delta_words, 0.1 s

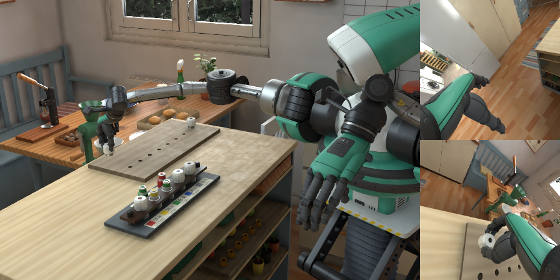R -368 660 1587, 1 100 1, -57 -1 82, 30, tips 15 22 124, 24 67 126, 6 69 125, -10 40 61, -21 39 55. L 194 449 771, 0 100 0, 77 0 64, 96, tips 15 12 123, 21 -106 124, 4 -106 125, -13 -107 122, -28 -104 102. Base. Camera 747, -1 38 93, 100 2 0

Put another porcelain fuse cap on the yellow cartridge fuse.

R right 21 up 23 near 34 ccw 9 close 15t501517496i499491498m500492497r500500498l500500498 L right 0 B500500500
